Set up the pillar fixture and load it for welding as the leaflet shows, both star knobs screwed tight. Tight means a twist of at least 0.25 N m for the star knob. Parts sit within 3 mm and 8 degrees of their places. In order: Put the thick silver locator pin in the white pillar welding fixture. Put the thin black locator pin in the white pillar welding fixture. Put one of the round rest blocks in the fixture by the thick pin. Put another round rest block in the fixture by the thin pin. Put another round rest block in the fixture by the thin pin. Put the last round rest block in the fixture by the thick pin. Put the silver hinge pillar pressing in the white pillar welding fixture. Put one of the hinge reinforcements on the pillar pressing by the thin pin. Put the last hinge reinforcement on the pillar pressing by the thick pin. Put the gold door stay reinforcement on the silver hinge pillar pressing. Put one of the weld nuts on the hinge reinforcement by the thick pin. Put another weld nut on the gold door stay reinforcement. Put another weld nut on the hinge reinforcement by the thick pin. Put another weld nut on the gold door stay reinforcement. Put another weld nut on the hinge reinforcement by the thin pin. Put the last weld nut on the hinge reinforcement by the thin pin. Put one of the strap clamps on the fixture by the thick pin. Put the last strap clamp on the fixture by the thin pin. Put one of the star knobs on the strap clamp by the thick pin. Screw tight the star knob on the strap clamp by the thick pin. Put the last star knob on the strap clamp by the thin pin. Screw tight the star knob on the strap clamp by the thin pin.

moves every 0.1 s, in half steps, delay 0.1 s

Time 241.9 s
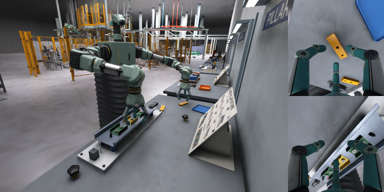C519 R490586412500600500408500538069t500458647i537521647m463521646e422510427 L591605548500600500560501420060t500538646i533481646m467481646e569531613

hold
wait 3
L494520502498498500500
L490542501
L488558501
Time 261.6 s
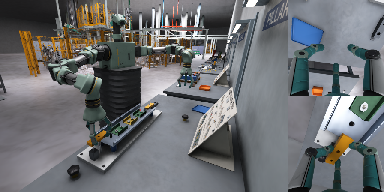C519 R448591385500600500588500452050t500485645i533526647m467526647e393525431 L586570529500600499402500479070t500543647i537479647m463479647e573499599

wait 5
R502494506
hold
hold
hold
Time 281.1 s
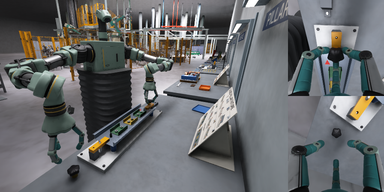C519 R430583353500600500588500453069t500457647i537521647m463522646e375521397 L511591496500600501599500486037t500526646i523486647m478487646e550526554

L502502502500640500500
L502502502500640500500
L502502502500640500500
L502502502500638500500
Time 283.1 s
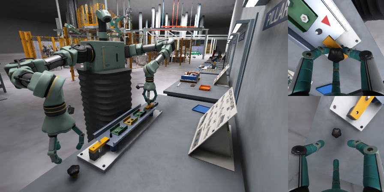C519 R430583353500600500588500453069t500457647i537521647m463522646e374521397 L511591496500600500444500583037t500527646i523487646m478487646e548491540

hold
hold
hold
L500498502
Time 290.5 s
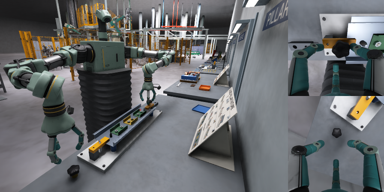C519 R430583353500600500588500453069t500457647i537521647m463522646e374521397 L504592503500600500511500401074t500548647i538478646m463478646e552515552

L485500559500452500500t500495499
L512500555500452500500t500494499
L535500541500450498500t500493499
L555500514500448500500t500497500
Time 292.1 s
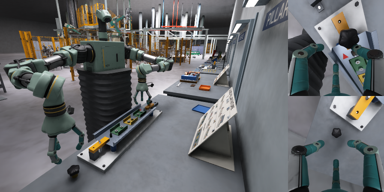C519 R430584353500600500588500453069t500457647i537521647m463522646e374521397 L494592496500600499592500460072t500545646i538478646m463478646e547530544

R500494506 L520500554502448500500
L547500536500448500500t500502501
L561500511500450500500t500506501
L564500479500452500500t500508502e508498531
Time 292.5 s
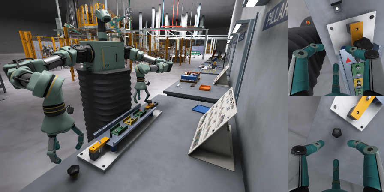C519 R430583354500600500588500453069t500457647i537521647m463522646e375521397 L498592504500600500599500488067t500537645i538478646m463478646e548532553

L560500457500456500500t500509501e502496506
L552498452500470500500t500508501
L546498457t500507501
L536496477
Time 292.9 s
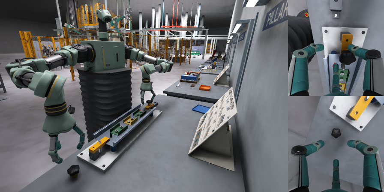C519 R431583353500600500588500453069t500457647i537521647m463522646e375521397 L507593498500600501600500508073t500546647i538478646m463478646e549531554

L527496492498500500500t500498500
L516496503
hold
L502498504
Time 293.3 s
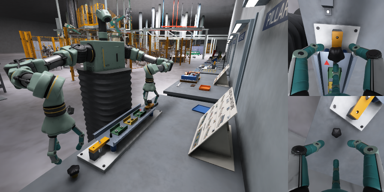C519 R430583353500600500588500453069t500457647i537521647m463522646e374521397 L511592496500600500600500508072t500545647i538478646m463478646e549531555

hold
hold
Lt500499499i499500500m500501500
L500498504500502500500t500495499i496502500m504503500
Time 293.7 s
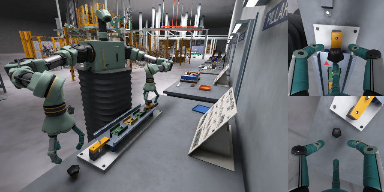C519 R430583353500600500588500453069t500457647i537521647m463522646e374521397 L511593496500600500600500508072t500545647i538478646m463478646e549531555

L500498504500504500500t500495500
L500498504500506500500t500496500i496502500m504502500
L500498502500506500500t500496500i496502500m504502500
L500498502500508500500t500495500i496502500m504502500
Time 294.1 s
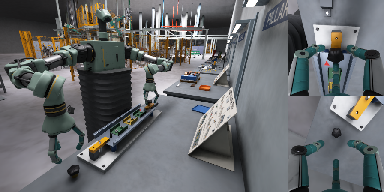C519 R430583353500600500588500453069t500457647i537521647m463522646e374521397 L511593496500600500600500506063t500539646i534480647m466481646e549530555

Li496503500m504502500
L500498504498508500500t500496500i496503500m504502500
L500498504498506500500t500496500i496502500m504502500
L500498504500508500500t500496500i496502500m504502500
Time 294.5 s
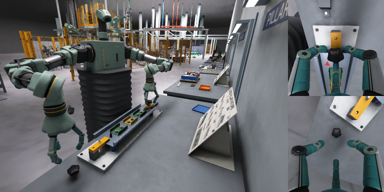C519 R430583353500600500588500453069t500457647i537521647m463522646e374521397 L511593496500600500600500502052t500534646i529483646m471483646e549530555

L500496502500506500500t500496500i496502500m504502500
L500496502500508500500t500496500i496502500m503502500
L498498502500512500500t500496500i496502500m503502500
L498498502500536500500t500496500i500500499m503502500
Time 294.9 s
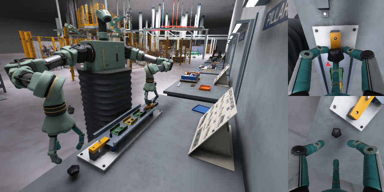C519 R430583353500600500588500453069t500457647i537521647m463522646e374521397 L511592496500600500600500498042t500529646i526485647m475485646e549529555

L500498502500562500500t500496500i500500499m499500500
L500498502500584500500t500497499i494504498m505502498
L500498504498594500500t500488495i482511493m518508493
L498498504498596500500t500480490i472517485m529514484
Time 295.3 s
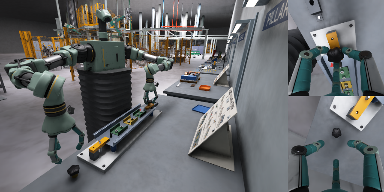C519 R430583353500600500588500453069t500457647i537521647m463522646e374521397 L511593496500600500594501465040t500526646i524485646m475487646e550525553

L498498504498598500500t500476488i472520483m531515482
L500496502500598500500t500477489m532512483
L500496502500598500500i476523484m533509483
L500496502500598500500i478524484
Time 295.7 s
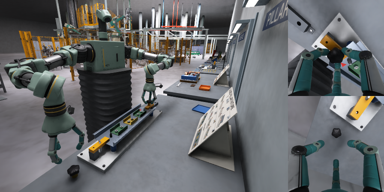C519 R430583353500600500588500453069t500457647i537521647m463522646e374521397 L511593496500600500561500421036t500525646i519482645m474492645e551520552

L498496502498594500500i479526484m535506482
L498496504500578500500i480528484
L500496504500560500500i481530484m536503483
L500496504500544500500i482532483m537501482
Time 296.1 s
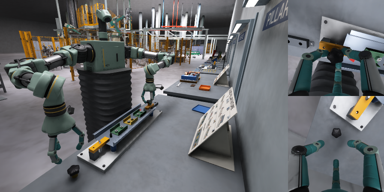C519 R430583353500600500588500453069t500457647i537521647m463522646e374521397 L511593496500600500514500401036t500525645i517480645m474495645e551515550

L500498504500486500500i483533483m537499483
Lt499478489i484534483m538498483
Lt499478489i484535483m538497483
hold
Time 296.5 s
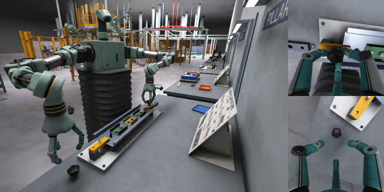C519 R430583353500600500588500453069t500457647i537521647m463522646e374521397 L511593496500600500521500402036t500525646i520482646m476492645e551516551

hold
L500498502500500500500t499478489i481534482m536498483
hold
Lt499478489i482535481m536497483
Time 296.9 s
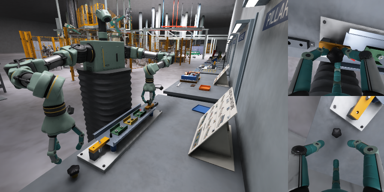C519 R430583353500600500588500453069t500457647i537521647m463522646e374521397 L510593496500600501523501403035t500525645i521482646m477492645e551516550

L502498504
L500498502500500500500
hold
hold
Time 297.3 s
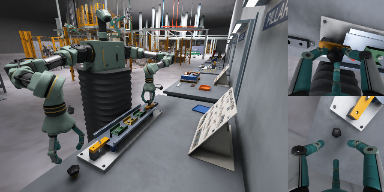C519 R430583353500600500588500453069t500457647i537521647m463522646e374521397 L510593496500600501524501403035t500525645i522483646m478489645e551517550

hold
R501514510500502500500 L504498504498508500500t499484493i482525487m525503489
R501534516500504500500 L506498504498510500500t500495498i495507498m507500498
R502562524500508500500 Lt500501500i501500500m499500500
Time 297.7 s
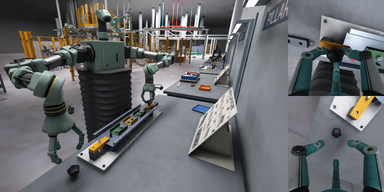C519 R430584353500600500588500453069t500457647i537521647m463522646e374522397 L510593496500600501524501403036t500525646i522483646m478490645e551517550

R502576526498508500500 Lt500502500i503499500m499498500
R502572524498508500500 Lt500503500i504500500m499497500
R501556518 L502494502t500504500i505499500m498496500
R499534512 L500476504t500509500i508498500m493492500
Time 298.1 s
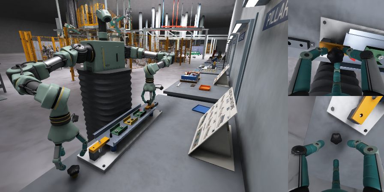C519 R431596357500600500586500449069t500457647i537521647m463522646e374528398 L511593496500600500521500402043t500529646i524481646m474488646e551516551

R499520508 L500456504i507499500m492492500
L500430504m494495500
R500502504500500500500 L500418504i503501500m498499500
L498416502t500501500
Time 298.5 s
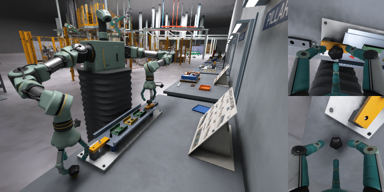C519 R431601358500600500586500448069t500457647i537521647m463522646e374529399 L511586496500600500521500402060t500537646i532480646m466481646e552510551

L498428502
L498452502
R500496502 L500474504
hold
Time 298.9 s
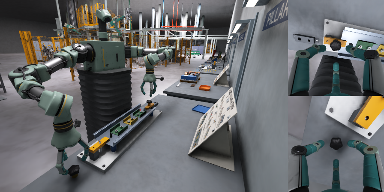C519 R431601358500600500586500448069t500457647i537521647m463522646e374529399 L511575496500600500521500402060t500537646i533481646m466481646e552504551

hold
hold
R500498504500476500500t500504500i496498500m503498500
R500500502500450500500t500505500i495497500m504497500
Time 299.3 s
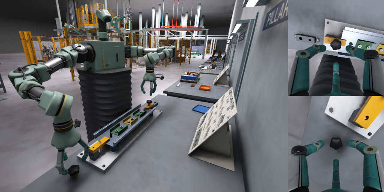C519 R431601358500600500587500450068t500458647i536521647m464521647e374529399 L511574496500600500521500402060t500537646i533481646m466481646e552504552

R498502502500426500500t500505500m504497500
R498504502500418500500t500501500i499499500m501499500
R498504502500414500500t500505499i494496498m506497499
R500506504500412500500t500502500i499499500m502499500
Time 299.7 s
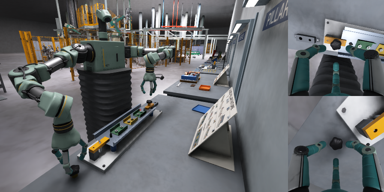C519 R431602358500600500600500491058t500463646i532518647m467519646e374528398 L511574496500600500521500402060t500537646i533481646m466481646e552504552

R500504502498412500500t500504499i495497499m505497499
R500506504498414500500t500499500i501501500m499500500
R500516502498434500500i501501500
R500528504500456500500
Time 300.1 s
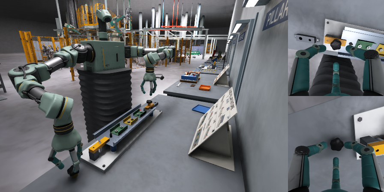C519 R431604357500600500592500539054t500465646i530517646m470517646e375528398 L511574496500600500521500402060t500537646i533481646m466481646e552504552

R500538502500478500500
R500540504
R500528504
R500514504
